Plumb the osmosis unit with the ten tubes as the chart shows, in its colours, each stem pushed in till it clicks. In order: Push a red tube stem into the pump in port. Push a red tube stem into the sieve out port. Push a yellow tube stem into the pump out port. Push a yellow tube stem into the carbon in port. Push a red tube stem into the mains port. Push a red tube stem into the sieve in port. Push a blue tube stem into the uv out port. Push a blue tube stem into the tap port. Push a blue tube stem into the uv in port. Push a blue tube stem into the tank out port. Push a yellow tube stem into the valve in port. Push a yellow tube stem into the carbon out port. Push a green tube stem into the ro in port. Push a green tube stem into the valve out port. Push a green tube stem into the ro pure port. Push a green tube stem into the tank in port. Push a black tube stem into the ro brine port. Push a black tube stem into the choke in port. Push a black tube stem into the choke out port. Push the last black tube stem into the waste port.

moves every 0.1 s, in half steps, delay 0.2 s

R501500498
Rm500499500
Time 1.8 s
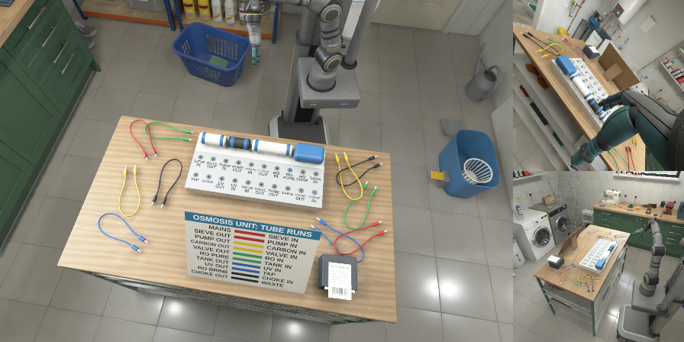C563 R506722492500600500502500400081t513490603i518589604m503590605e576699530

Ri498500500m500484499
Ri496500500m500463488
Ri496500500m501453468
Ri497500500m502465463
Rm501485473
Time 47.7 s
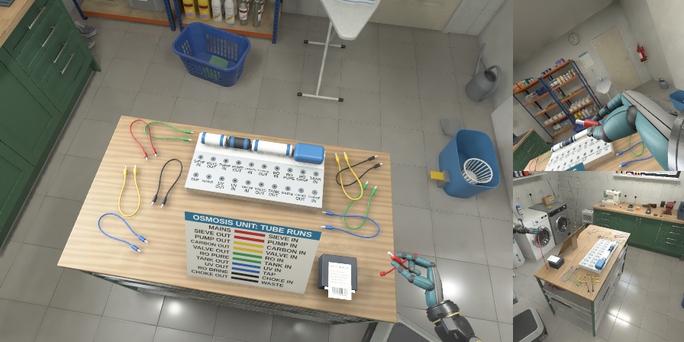C563 R585687287418524552554501584003t511529605i513550606m505538553e681706221

B503455567
B502459561
B502463555
B501467549
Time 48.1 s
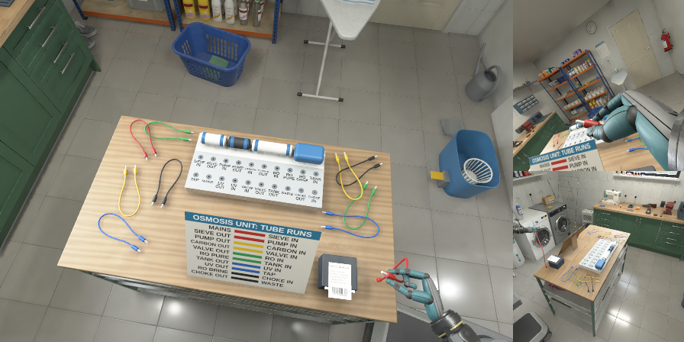C563 R581687278410524535536501593003t511529605i513550606m505538553e687706231

B501471543
B501476536
B501481528
B500486520
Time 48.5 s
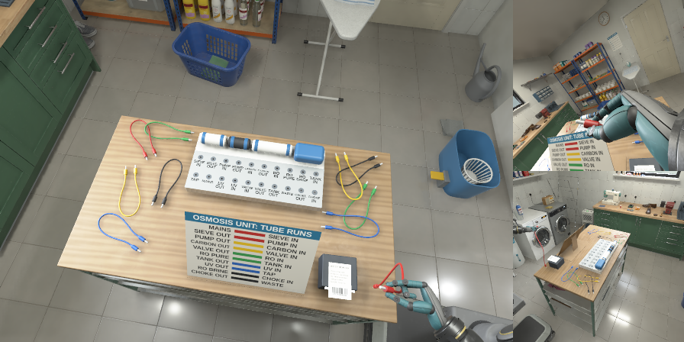C563 R579687271406524523524501597003t511529605i513550606m505538553e690706239

B500491513
hold
hold
hold
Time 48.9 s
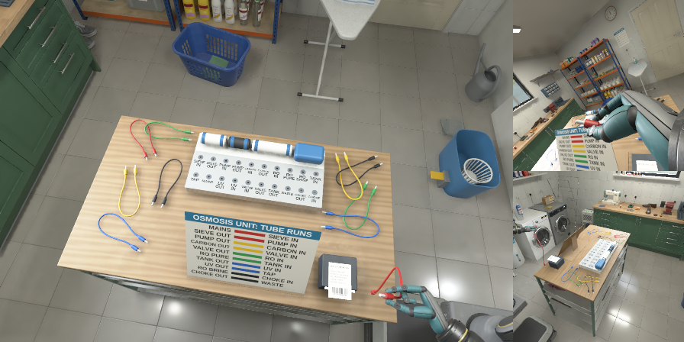C563 R578687269405524518519501598003t511529605i513550606m505538553e691706241

hold
hold
hold
B500497500
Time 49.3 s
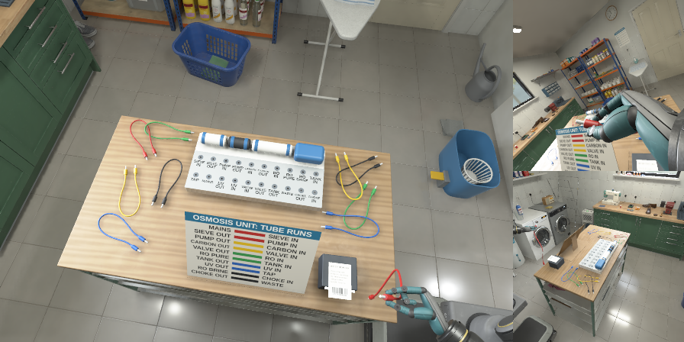C563 R578687269405524518519501598003t511529605i513550606m505538553e691706241

B500491500
B500483500
B501475500
B501468501
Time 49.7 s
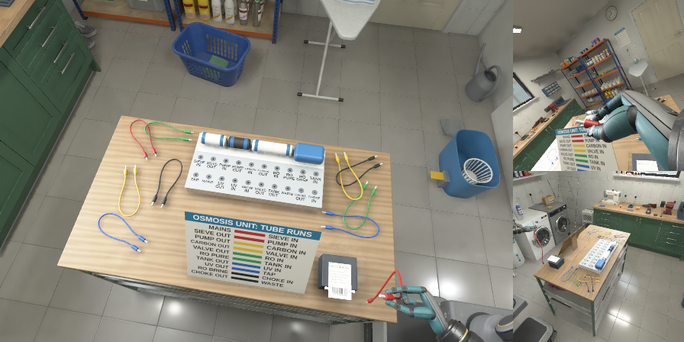C563 R578687270405524518519500598003t511529605i513550606m505538553e692706244

B501462501
B500456501
B501450500
B501444500
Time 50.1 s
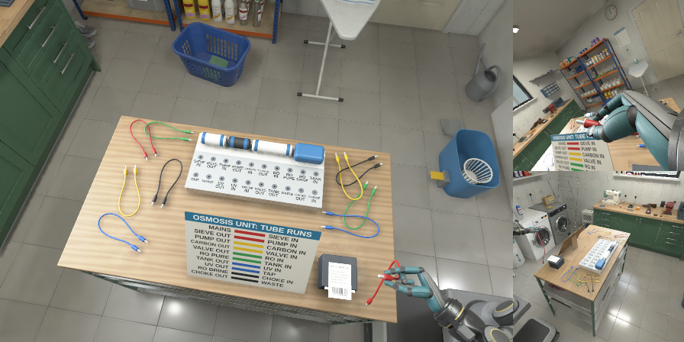C563 R580687283405524518519501598003t511529605i513550606m505538553e694706259

B501439501
B501434501
B502430501
B502426500
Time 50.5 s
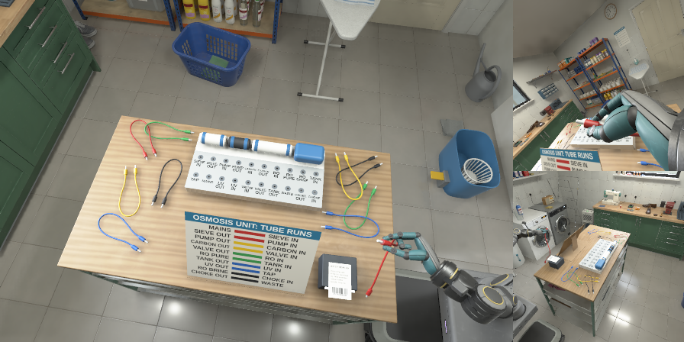C563 R583687305405524518518501598003t511529605i513550606m505538553e697706282

B501424501
B501422501
B501421501
B502420501
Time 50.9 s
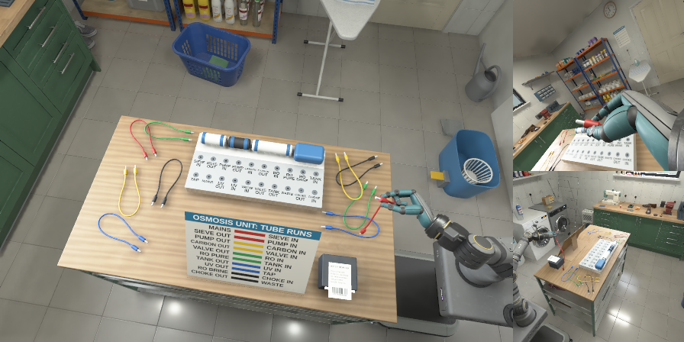C563 R587687334405524517518501598003t511529605i513550606m505538553e701706311

B502420501
B502421501
B501422500
B501424500
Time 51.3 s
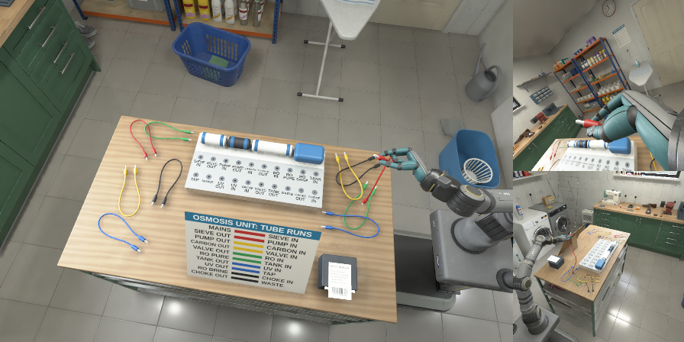C563 R592687365405524517518501598003t511529605i513550606m505538553e706706343

B501427501
B502431501
B501435501
Rt501515495i502487496 B501439501
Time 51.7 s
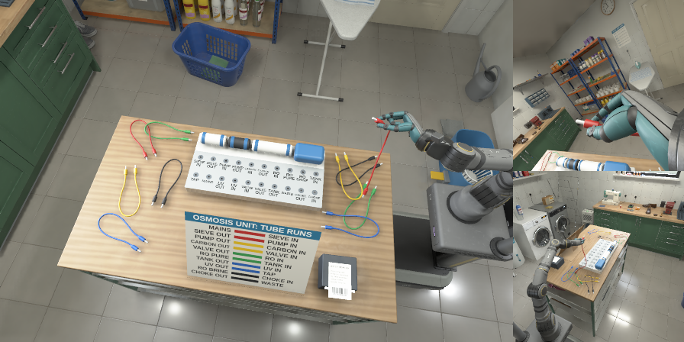C563 R596687395405524517518501598003t511529605i513550606m505538553e710706371

B501444501
B501450500
B501456500
B501462500
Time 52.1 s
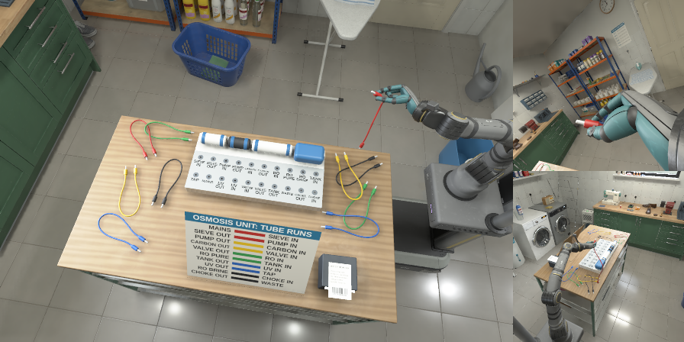C563 R599687418404524517518501598002t510530605i513550607m505538553e713706394

B501469501
B500476500
B500484500
B500491500
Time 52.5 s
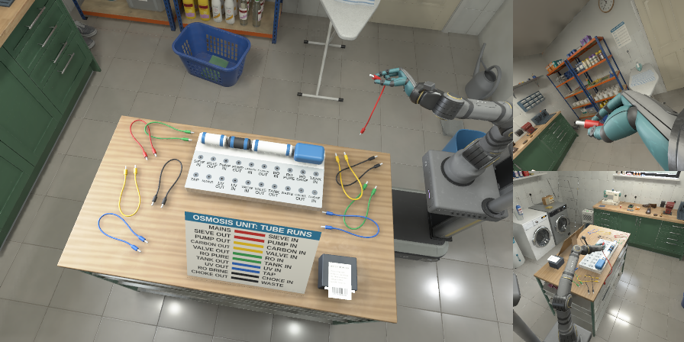C563 R601687432404524517517501598002t510530605i513550607m505538553e715706407

B500496502
Rt503514495 B500496506
B500492513
B500487520
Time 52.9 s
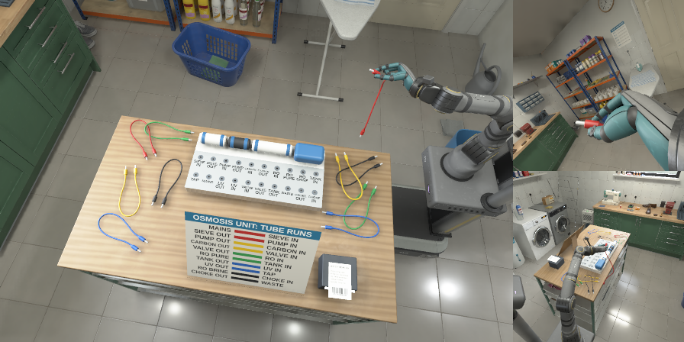C563 R601687435404524516517501599002t510530605i513550607m505538553e715706409

B501481528
B501477535
B501472542
B501468549
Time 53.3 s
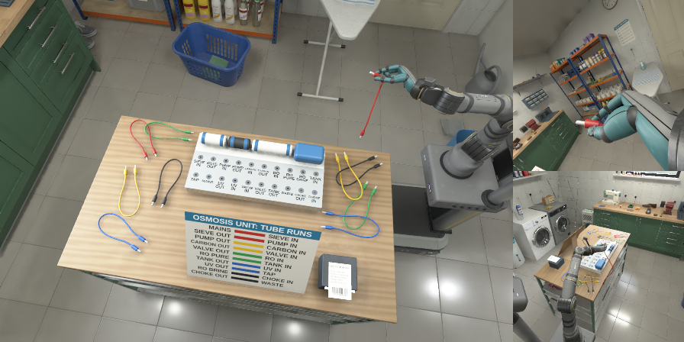C563 R601687431404524511511500599002t510530605i513551607m505538553e716706414

B502464555
B502461561
B503457566
Rt504513496 B503453571
